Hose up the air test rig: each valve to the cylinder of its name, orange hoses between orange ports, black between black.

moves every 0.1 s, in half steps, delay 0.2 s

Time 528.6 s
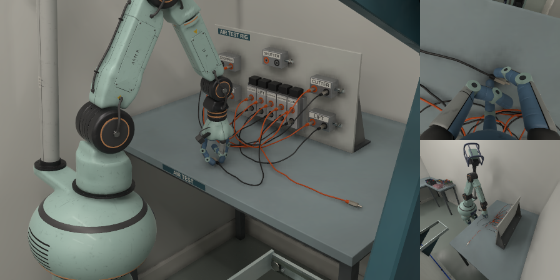C525 R498689619499600503458497591022t500529602i514508647m490506646e464551593

Rm512494492
Ri492498496m513497492
Ri493500497
Rt500499498m512499493
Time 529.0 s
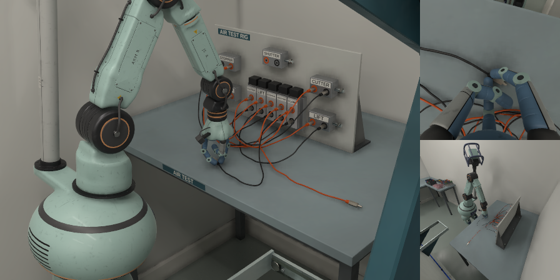C525 R498690619499600503458497591016t500529602i511503644m492500642e464551593

hold
Rt500499498
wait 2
R499500501493500496500
R497502503483500492500
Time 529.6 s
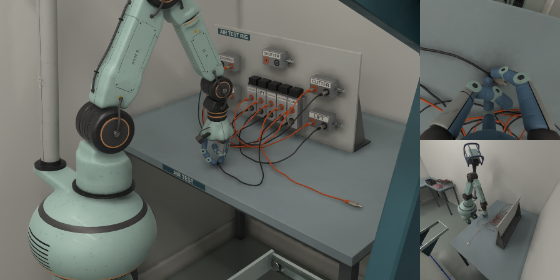C525 R498690619499600503458497591015t500528599i512503644m493500642e464551593

R499504504480500492500
R499502504480500492500
R500500503487500493500
R501498501
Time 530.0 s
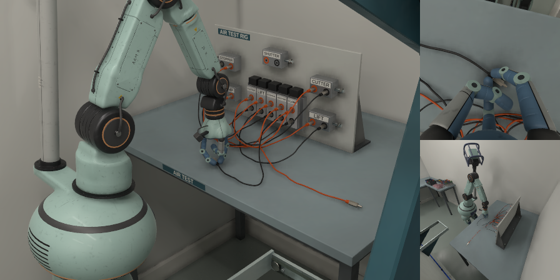C525 R498690619504600491458510590015t500528600i512504644m493500642e463552597

R500488500
R500478500
R500470500
R500466500
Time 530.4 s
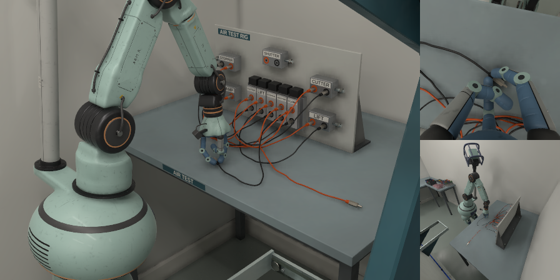C525 R498688619506599487459514590015t500528599i512504644m493500642e461551596

R500462500
R499464499
R499476499
hold
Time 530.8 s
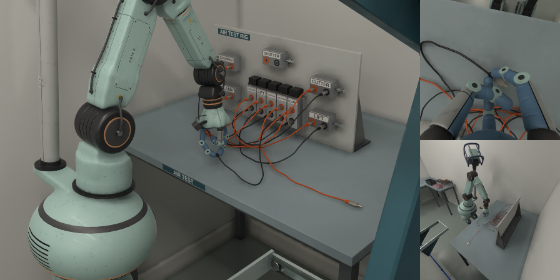C525 R498680619506599487459514590015t500528599i512504644m493500642e457548591

hold
hold
R503476503501508501500
R506448506503514503500
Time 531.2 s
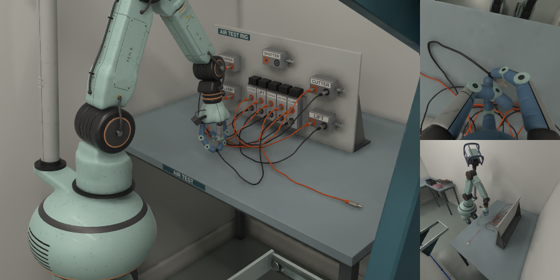C525 R498678619506599487459514590015t500527600i512504644m493500642e456547591

R510428510504520501500
R512420514504526501500
R516416521504532501500
R519416524507534501500
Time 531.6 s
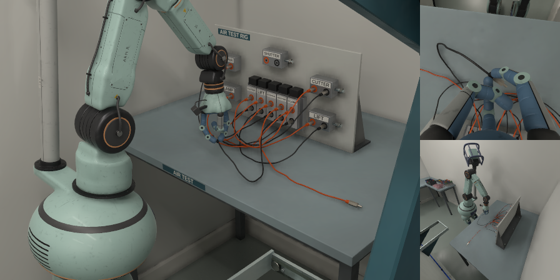C525 R499666621504599489470511595015t500528599i512504644m493500642e450544584

R522420526507536501500
R523426528507536501500
R525430529506534500500
R528436532506534500500
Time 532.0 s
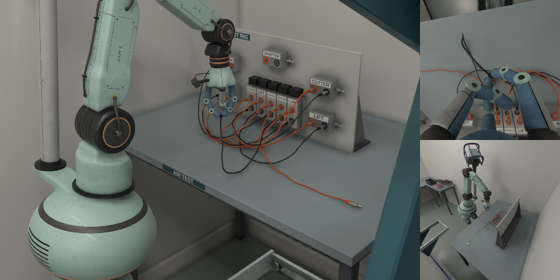C525 R503648627500600494496506600015t500528600i512504644m493500642e446542581

R529440536507536498500
R532440542507536498500
R536446546507534498500
R542450551507534498500
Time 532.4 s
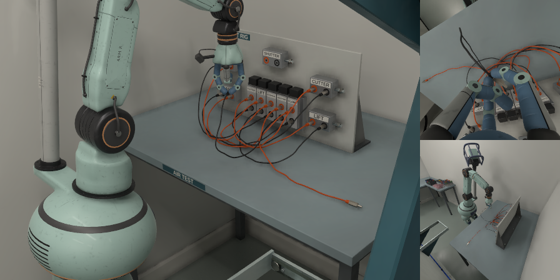C525 R509633634500600499523501597015t500528599i512504644m493500642e448543582

R549458558507534498500
R557468565507534496500
R560484568504530496500
R561500567504526496500
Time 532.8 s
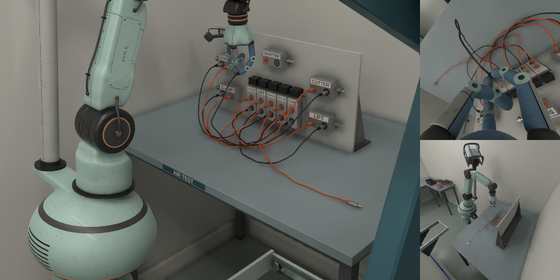C525 R519623647501600503548497588015t500528599i512504644m493500642e456547589

R555514558504516498500
R545520548
R538524539501500499500
R529524530
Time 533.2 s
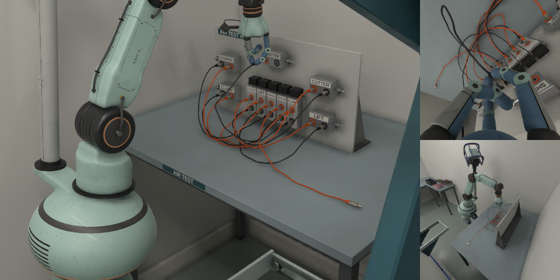C525 R532623660503600505561494579015t500527600i512504644m493500642e467556600

R522520521
R514516514
R506508506
hold
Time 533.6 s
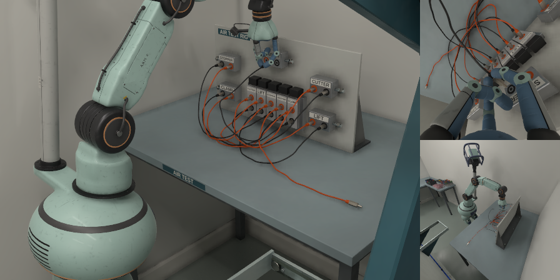C525 R538628667504600505561494579015t500528599i512504644m493500642e472561605

hold
R504498504501496499500t500501503
R512496508503494497500
R512498508t500500499
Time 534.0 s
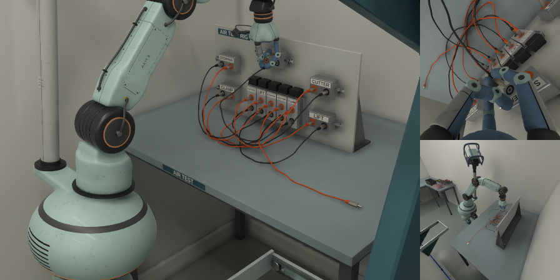C525 R538629667504600505561493579015t500528600i512504644m493500642e472561605

R509502505
R507506501t500499498
R507506501
R507506501
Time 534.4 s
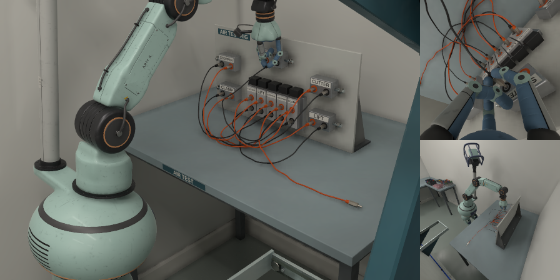C525 R541629669505600507559492580016t500528599i512504644m493500642e474563606

R507506501
R507504501
R506502503
R506500506501500499500
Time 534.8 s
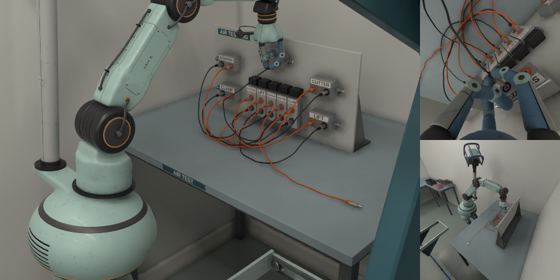C525 R542630669505600507559492580015t500527600i512504644m493500642e475564607

R504498507506500497500
R503494506508500494500
R501492501510500493500
R501492501511500491500
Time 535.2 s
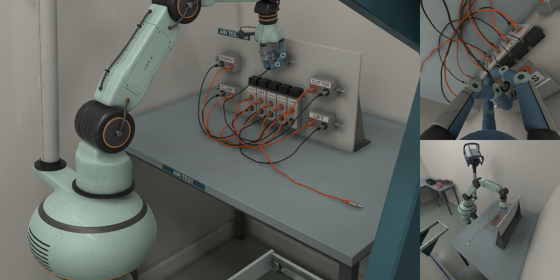C525 R543630670506599509559489580015t500527600i513502644m494499641e474563606

R501492501512500490500
R503492500512500490500
R503492500511500491500
hold
